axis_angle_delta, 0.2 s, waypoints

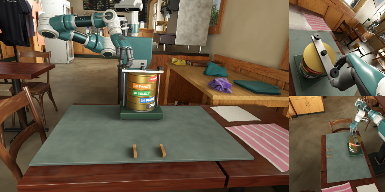R 402 -121 264, -1 -2 -100, 91 41 -2, 37, tips 15 21 124, 24 73 125, 7 72 125, -10 41 59, -22 41 53. Base. Camera 1266 -281 412, -90 28 -33, 28 96 6

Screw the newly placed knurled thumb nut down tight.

position: 0.1 0.0 0.0; rotation: 0.02 0.01 1.00 25.0; gripper: 3.8; thumb: 0.0 -0.1 0.0; index: 0.0 0.0 0.0; middle: 0.0 0.0 0.0; ring: 0.0 -0.1 0.5; little: 0.1 -0.1 0.5
base: 0.0 0.0 0.0
